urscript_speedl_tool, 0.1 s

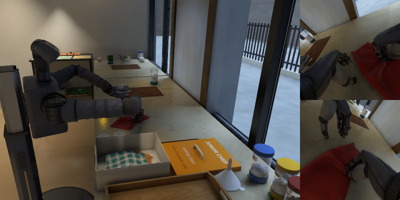R -101 689 1436, -15 99 7, 24 -3 97, 0, tips 16 35 125, 22 49 125, 4 47 126, -13 47 122, -28 49 109. L -186 645 1531, 16 98 -12, -75 4 -66, 51, tips 15 -14 125, 21 -80 125, 4 -80 125, -13 -80 122, -28 -82 110. Base. Camera 707, 1 35 94, 100 -1 0

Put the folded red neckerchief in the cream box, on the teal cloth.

speedl(in_tool([-0.008, -0.004, 0.000, 0.09, 0.23, -0.23]), a=5) # right
rq_move(255) # right
set_thumb([0.000, 0.000, 0.000]) # right
set_index([0.000, 0.000, 0.000]) # right
set_middle([0.000, 0.000, 0.000]) # right
set_ring([0.000, 0.000, 0.000]) # right
set_little([0.000, 0.000, 0.000]) # right
speedl(in_tool([0.041, 0.026, 0.016, 0.00, 0.00, 0.00]), a=5) # left
rq_move(119) # left
set_thumb([0.000, 0.000, 0.000]) # left
set_index([0.000, 0.000, 0.000]) # left
set_middle([0.000, 0.000, 0.000]) # left
set_ring([0.000, 0.000, 0.000]) # left
set_little([0.000, 0.000, 0.000]) # left
set_base([0.000, 0.000, 0.00])
